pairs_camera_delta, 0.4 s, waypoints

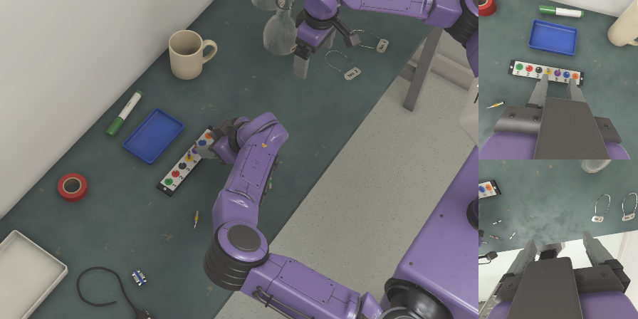R 160 -222 1720, -3 52 85, 57 -69 44, 94. L -65 -33 1741, -55 7 83, 58 -69 44, 40. Camera 1546, 3 -52 -86

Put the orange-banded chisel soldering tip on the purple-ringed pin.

R: position x=+0 y=+0 z=+0 | L: position x=+27 y=-21 z=-68 rotation rx=-0.1 ry=+0.0 rz=-0.1 grip=+10
